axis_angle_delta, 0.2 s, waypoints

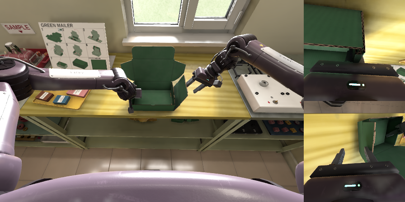R 564 -209 967, 1 49 -87, 0 87 49, 62. L 584 108 887, 55 0 -83, 0 100 0, 9. Base. Head 0 54. Camera 128 -1 1468, 58 0 -82, 0 -100 0

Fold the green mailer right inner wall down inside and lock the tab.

right position: 0.1 3.5 1.7; rotation: -1.00 0.00 0.00 15.2; gripper: 7.2
left position: -0.1 -0.1 -0.7; rotation: 0.16 -0.97 -0.18 1.3; gripper: 0.0
base: 0.0 0.0 0.0
